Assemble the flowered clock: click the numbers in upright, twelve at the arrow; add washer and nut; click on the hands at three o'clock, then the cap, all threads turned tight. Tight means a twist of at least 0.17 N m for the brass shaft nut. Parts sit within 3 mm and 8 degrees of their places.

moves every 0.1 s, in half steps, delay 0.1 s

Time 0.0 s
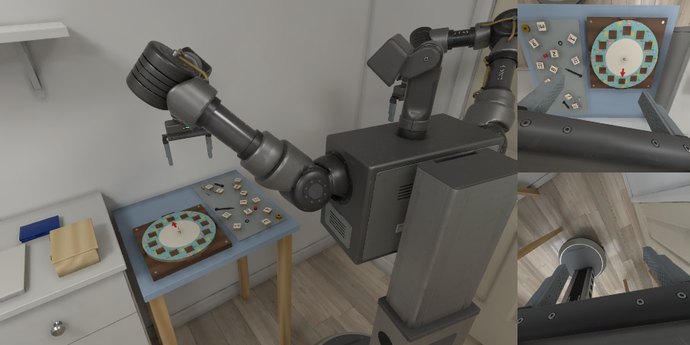C530 R636618546500600501595500532110e685538506 L442615469500600500405500468110e451536407

hold
R500496500 L500496500
R500488500e500488500 L500488500e500488500
R500476500e500476500 L500476500e500476500
R500464500e501462502 L500464500e500462500
R502454499e500454500 L501454497e500454500
R500442500e498446497 L502442499e504446500
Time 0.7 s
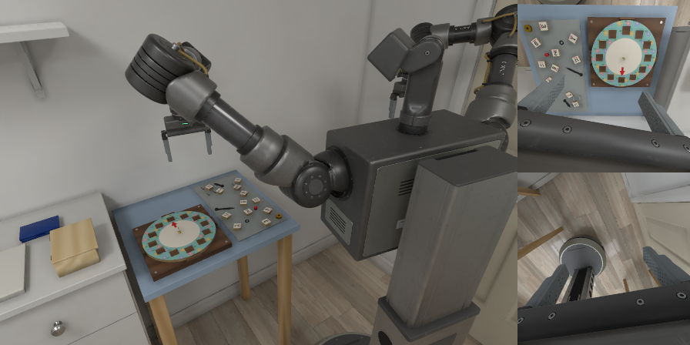C530 R636614546500600501595500533110e685534506 L442611469500600500405500467110e451532407

R500442500e498448497 L502442499e504448500
R499448498e499452498 L500448500e503452501
R500454500e500454500 L500454500e500456500
R500454500e500454500 L498454501e500454500
R500452500e500452500 L500454500e500454500
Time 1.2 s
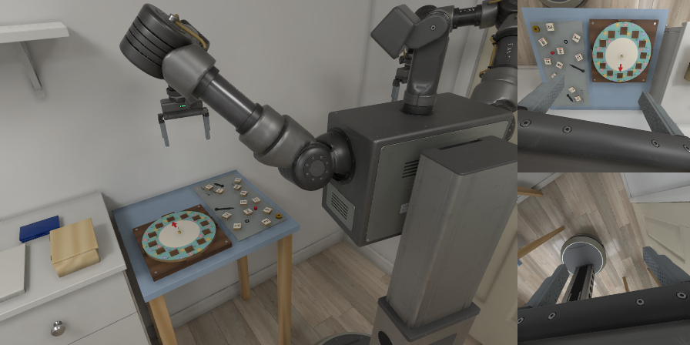C530 R636601545500600501595500533110e684522506 L442598469500600500405500467110e452520407

R500454500e500454500 L500454500e500454500
R502456499e500454500 L502454499e500456500
R502458499e501456502 L500456500e498456501
R500454500e500454500 L500454500e500454500
R500456500e501456502 L500458500e500456500
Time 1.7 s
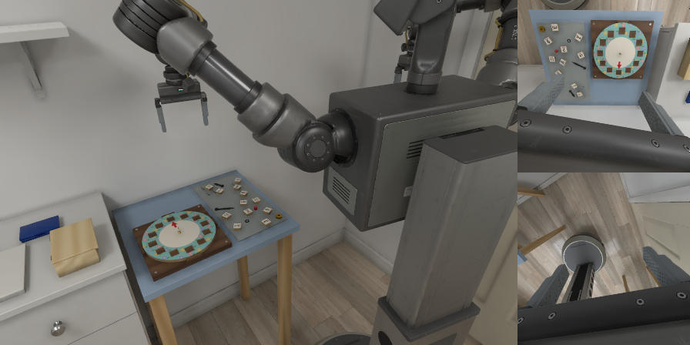C530 R636590545500600501595500533110e684510506 L442587469500600500405500467110e452509407

R500454500e500454500 L500454500e500454500
R500454500e500454500 L499454498e500454500
R500454500e500454500 L500454500e500454500
R500456500e500454500 L500456500e500454500
R500456500e501454502 L500456500e498456501
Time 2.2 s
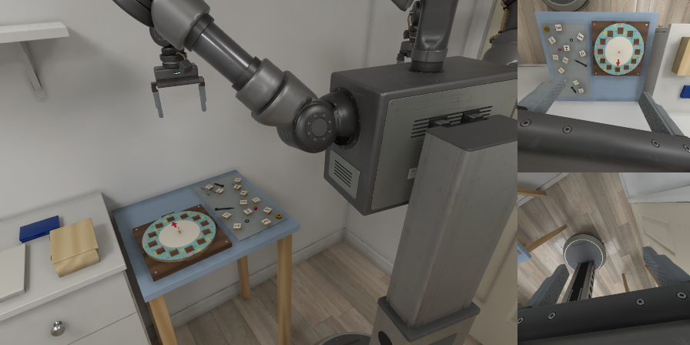C530 R636579546500600501595500533110e684499506 L442576469500600500405500467110e452498407

R500462500e502458503 L500462500e496458500
R500472500e503468505 L500474500e493468500
L500486500
hold
hold
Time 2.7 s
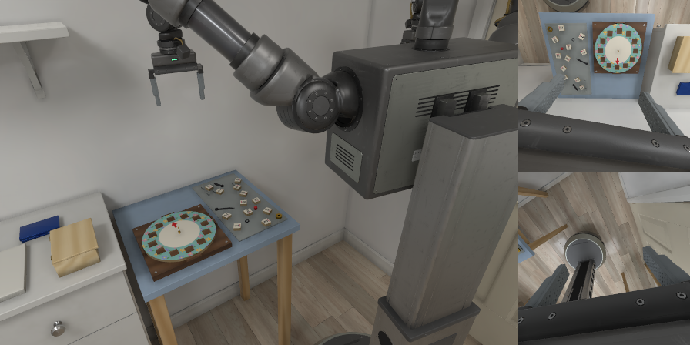C530 R636571546500600501595500533110e685491507 L442568469500600500405500467110e451489407

L500498500
hold
hold
B500500497
B500500486
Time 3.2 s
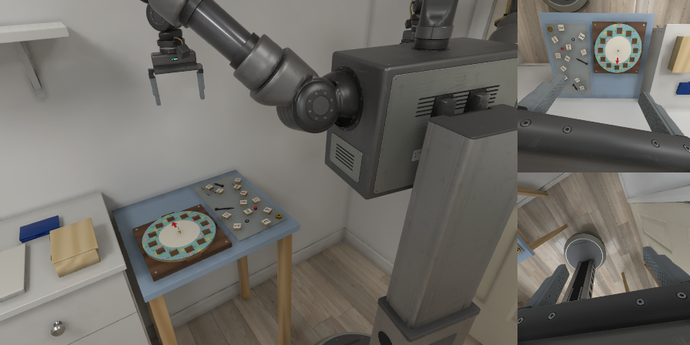C530 R636571546500600501595500532110e685491506 L442568469500600500405500468110e451489407

B500500468
R504500500 L504498502 B500500451
L507498505 B500500439
R509502500 B500500434
R506500499 B500500436
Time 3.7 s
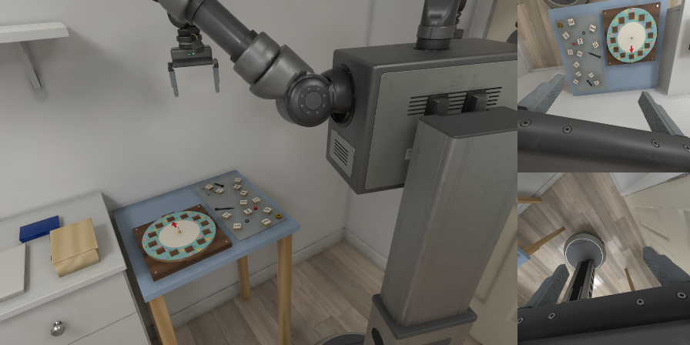C530 R656571537500600501598500518110e696491493 L453568491500600500402500482110e452489424

B500500446
B500500459
L494500497 B500500476
R493498500
R493500504 L495500499
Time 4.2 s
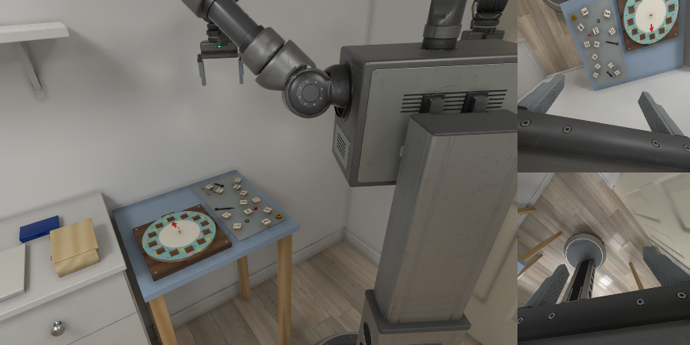C530 R676571524500600501600500502110e710491473 L468568510500600500400500498110e457489449

R495500503
L499500498
hold
hold
hold
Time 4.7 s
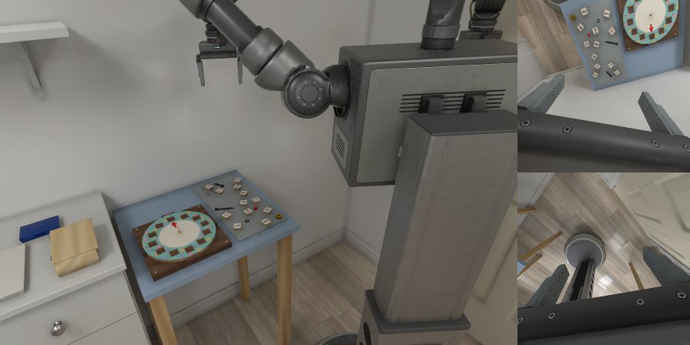C530 R675571525500600500600500503110e709491473 L467568510500600500400500497110e457489448

hold
hold
L497500499
L494502497
L484504493502498499500
L472510488503496501500
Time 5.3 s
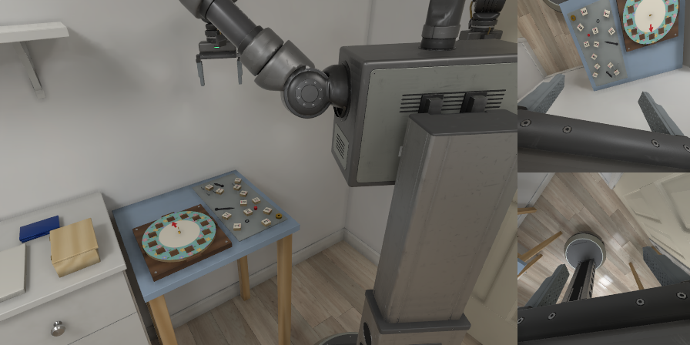C530 R675571525500600500600500503110e709491473 L466568510500600500400500497110e456489448

L458514483504494500500e481512471
L447522475504494500500e476514463
L438528469506492499500e470522455
L433538463505492497500e463532452
L430548457505492497500e461540448
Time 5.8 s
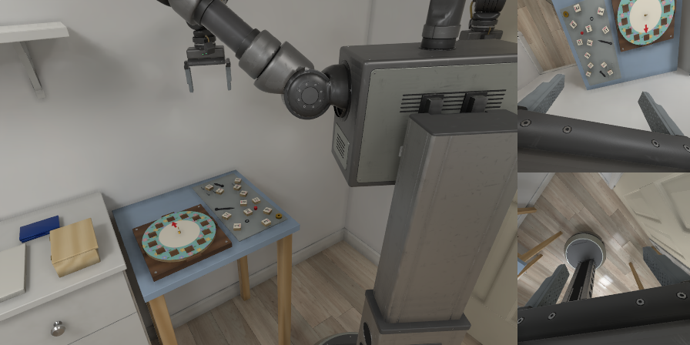C530 R675571525500600501600500503110e709491473 L456572505500600503400500493110e451493441

L428562451505492497500e459548445
L433574448504494495500e457556444
L441588446503496494500e456566447
L453600446503498494500e456576451
L465614446500500493500
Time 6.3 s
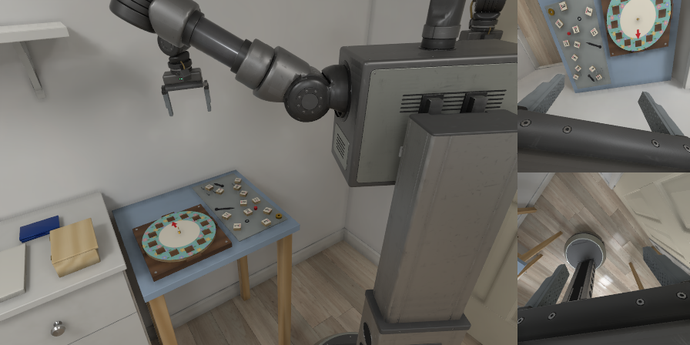C530 R675571525500600501600500503110e709491473 L440588494504600508401505487110e441505427

L479620452500502493500
L492626458500506493500e466594473
L504628468500510493500e468600481
L516628475500514496500e474602494
L528624484498518497500e480596509
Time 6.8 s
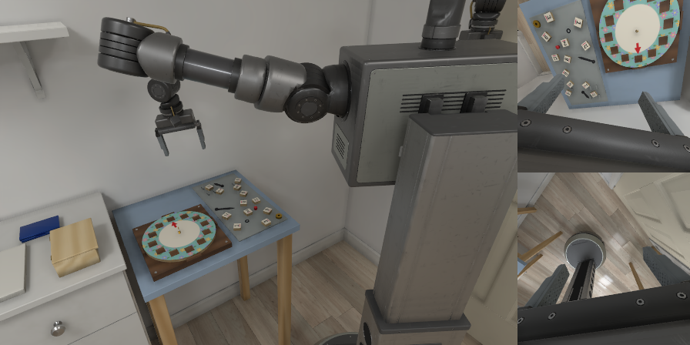C530 R675571525500600500600500503110e709491473 L436617483512599508401512491110e432527419

L540620493499522498500e485594518
L548614500498526501500e488590528
L554604506498528501500e493582541
L556594509498530504500
L554582513499532505500
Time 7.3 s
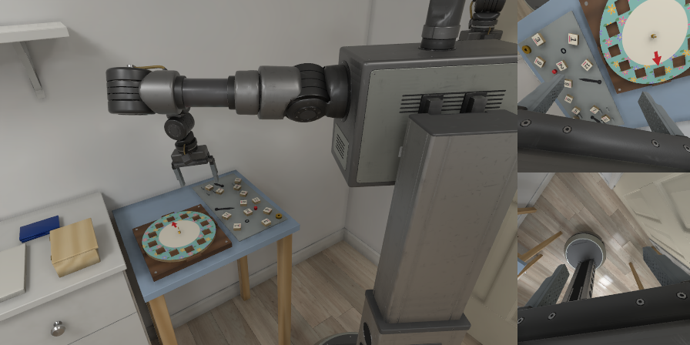C530 R675571525500600501600500503110e709491473 L445646481514599505401514510110e428550424

L553572516500534507500e505558553
L547562517500534507500e507546556
L540550521500532509500e509528560
L533540521500530509500e510524554
L526530517500528509500e511514551
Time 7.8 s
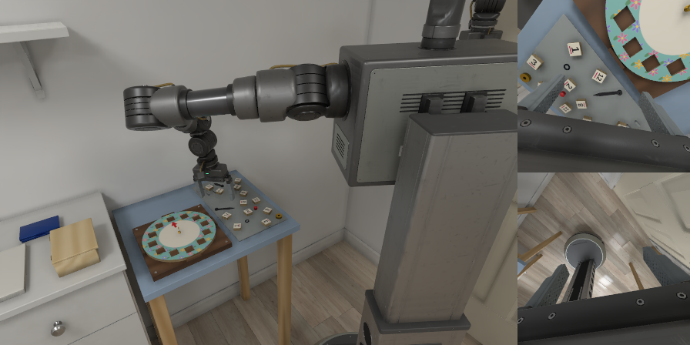C530 R675571525500600500600500503110e709491473 L457663485510600501407509536110e430562437

L521526513500524509500e510514542
L515518514500522509500e509510536
L511514512500518509500e508508530
L506508510501514506500e507502524
L504506507500508504500e504498519
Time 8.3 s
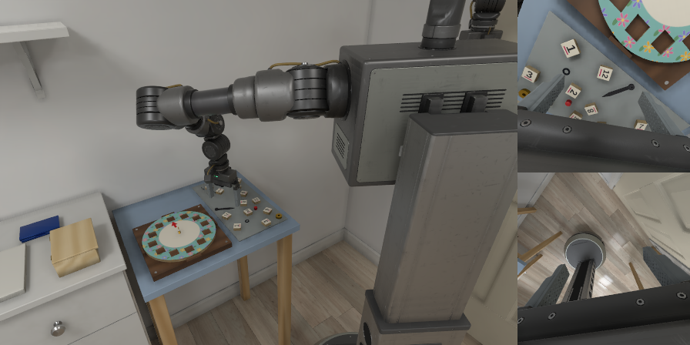C530 R675571525500600501600500503110e709491473 L462669489502600500416502554110e432566447

hold
hold
hold
hold
L499528498500500500460
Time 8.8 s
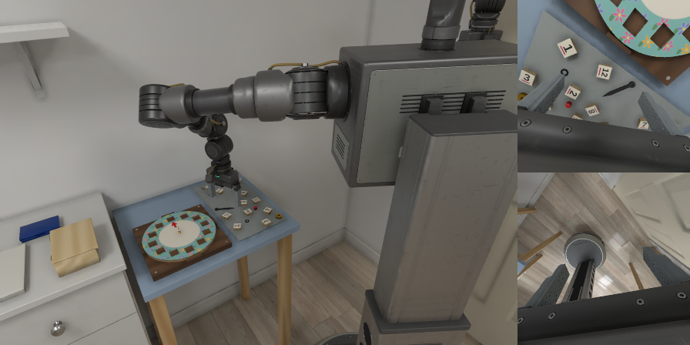C530 R675571525500600501600500503110e709491473 L462670490500600500418500557110e432565450

L498556497500502500460
L497564495500502500460
L498550497500500500460
L499528498500500500460
L499510498501500502460
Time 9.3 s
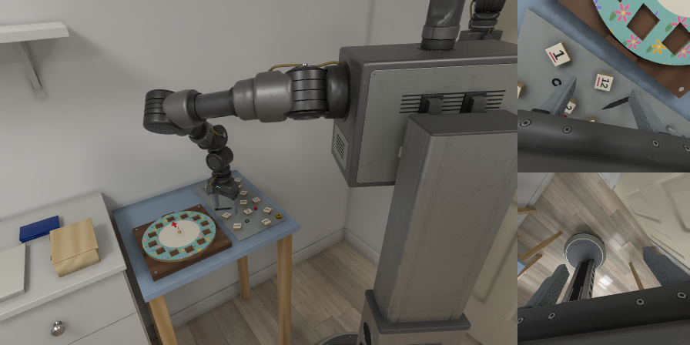C530 R675571525500600500600500503110e709491473 L462681490500600499418501558072e434570452

L501500497501500502472
L502500499
hold
hold
hold
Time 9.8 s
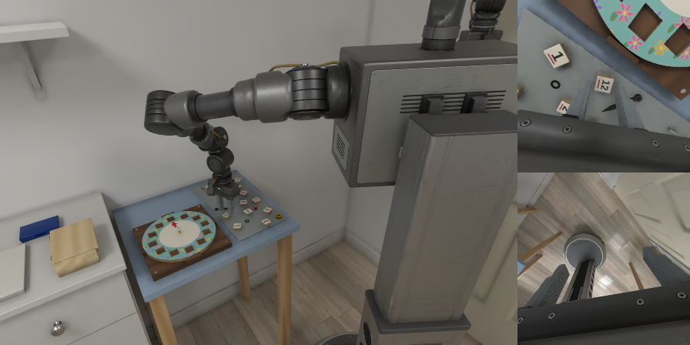C530 R675571525500600501600500503110e709491473 L462681490500600500418500558036e434571453

hold
hold
L500508500
L500518500
L499522498
L500518500
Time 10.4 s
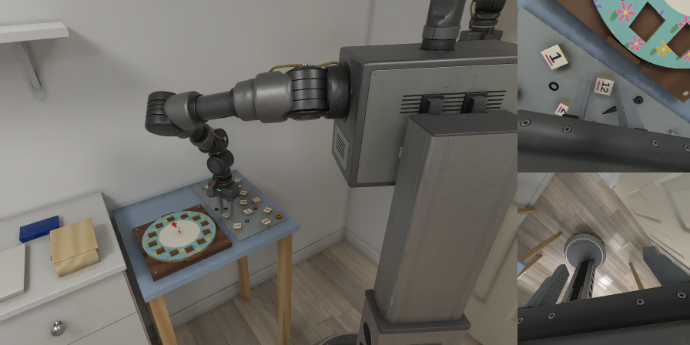C530 R675571525500600501600500503110e709491473 L462684489500600500418500558036e435572453

L500514500
L500510500
L500506500
hold
hold
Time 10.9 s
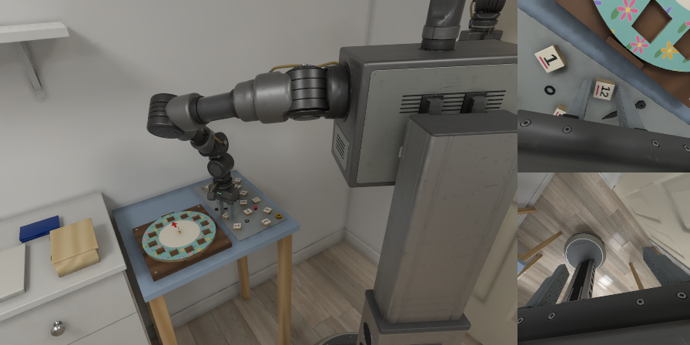C530 R675571525500600501600500503110e709491473 L462686490500600500418500558036e435574454

L500500500500500500464
hold
hold
hold
L500496500
L500478500
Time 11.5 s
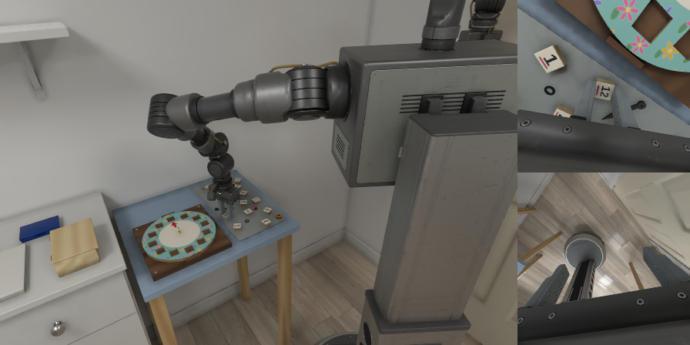C530 R675571525500600501600500503110e709491473 L462687490500600500418500558025e435574454

L497458499502502499500
L482444497500504500500
L464440493499508498500
L435444491500514500500
L412452488500520500500
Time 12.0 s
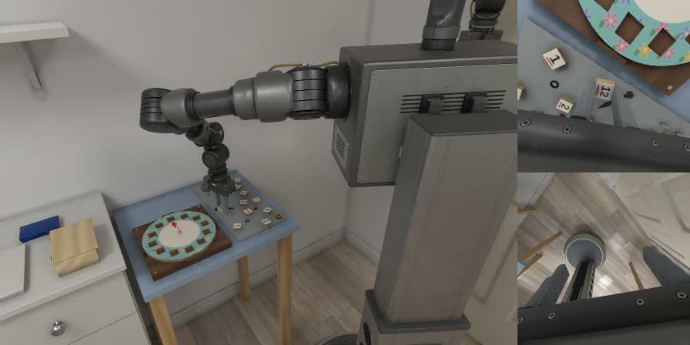C530 R675571525500600500600500503110e709491473 L457676489500600500421500561025e433568449

L393470485500524500500
L385488485500526500500
L381498485500528500500
L381502485500528500500
L388512486501526502500
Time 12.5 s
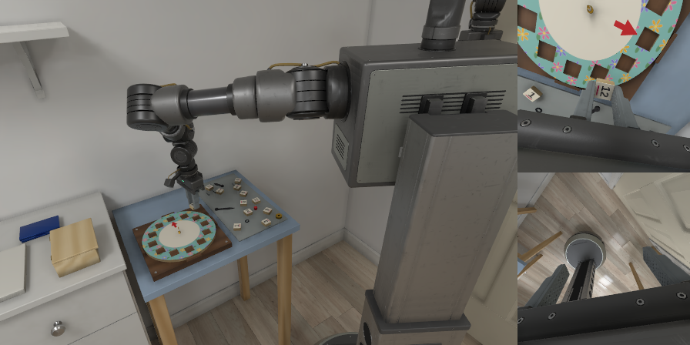C530 R675571525500600501600500503110e709491473 L431671485501600500435500576025e430562438

L401524488501522502500
L425532490501518502500
L446530494501514502500e505512525
L472518495
hold
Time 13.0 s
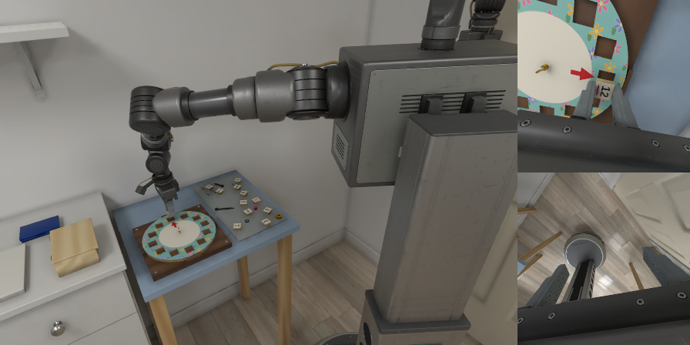C530 R675571525500600501600500503110e709491473 L411676483500600500448500585025e430564440

hold
hold
hold
L502510499
L502520499
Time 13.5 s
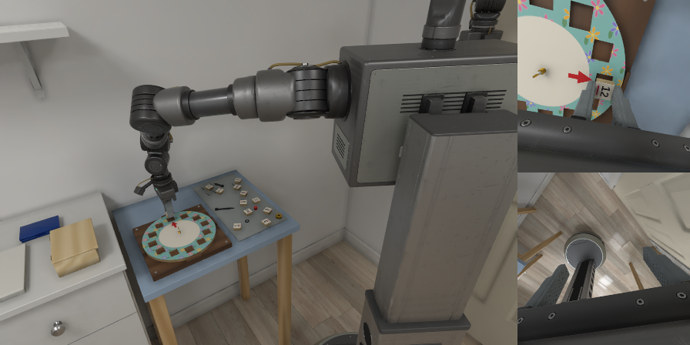C530 R675571525500600501600500503110e709491473 L411677483500600501448499585025e430564441

L502520499500498500500
L500512500
L500510500
L502510499
L502512499
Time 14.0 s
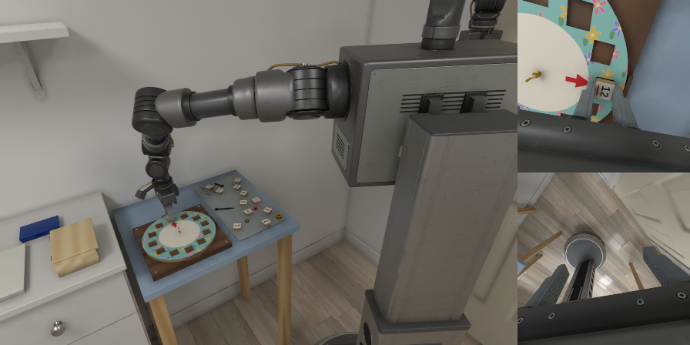C530 R675571525500600501600500503110e709491473 L411681483500600500447500585025e431566443

L500514500
L500516500
L500518500
hold
hold
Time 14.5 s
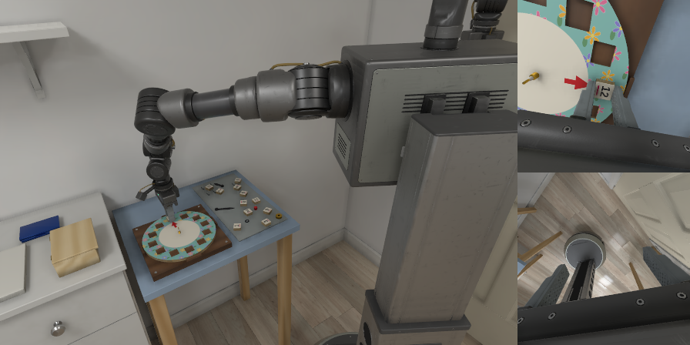C530 R676571525500600501600500503110e709491473 L411682482499600501447499585025e431567444

L500510500
L502504499
L502502499
hold
hold
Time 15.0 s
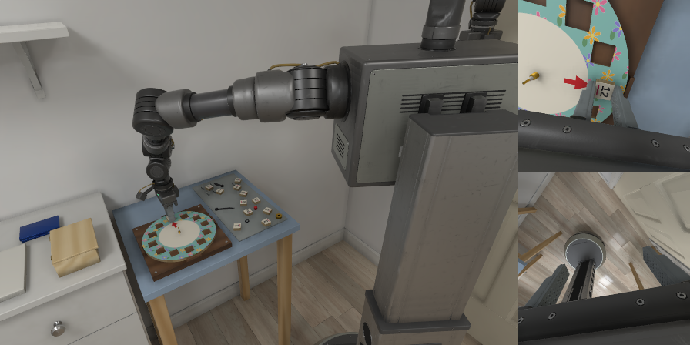C530 R675571525500600501600500503110e709491473 L411682482500600501447499585025e431567443

hold
L503502501499500498511
hold
hold
hold
